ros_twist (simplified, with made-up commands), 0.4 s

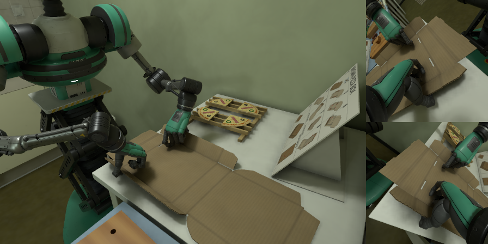R 442 -61 805, 0 -18 -98, 0 98 -18, 30, tips 16 16 107, 16 78 107, 6 43 74, -10 40 66, -21 39 60. L 446 161 805, 0 18 -98, 0 98 18, 31, tips 16 -15 107, 16 -78 108, 6 -44 74, -10 -40 66, -21 -39 59. Base. Camera 968 -350 1317, -60 62 -50, 74 67 -4

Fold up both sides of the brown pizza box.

right_twist: {linear: {x: 0.000, y: 0.050, z: 0.031}, angular: {x: 0.09, y: 0.00, z: 0.02}}
right_gripper: {position: 0.029}
right_thumb: {thumb_x: 0.000, thumb_y: 0.000, thumb_z: 0.000}
right_index: {index_x: 0.000, index_y: 0.000, index_z: 0.000}
right_middle: {middle_x: 0.000, middle_y: 0.000, middle_z: 0.000}
right_ring: {ring_x: 0.000, ring_y: 0.000, ring_z: 0.000}
right_little: {little_x: 0.000, little_y: 0.000, little_z: 0.000}
left_twist: {linear: {x: 0.001, y: -0.051, z: 0.030}, angular: {x: -0.08, y: 0.00, z: 0.01}}
left_gripper: {position: 0.030}
left_thumb: {thumb_x: 0.000, thumb_y: 0.000, thumb_z: 0.000}
left_index: {index_x: 0.000, index_y: 0.000, index_z: 0.000}
left_middle: {middle_x: 0.000, middle_y: 0.000, middle_z: 0.000}
left_ring: {ring_x: 0.000, ring_y: 0.000, ring_z: 0.000}
left_little: {little_x: 0.000, little_y: 0.000, little_z: 0.000}
cmd_vel: {linear: {x: 0.000, y: 0.000}, angular: {z: 0.000}}
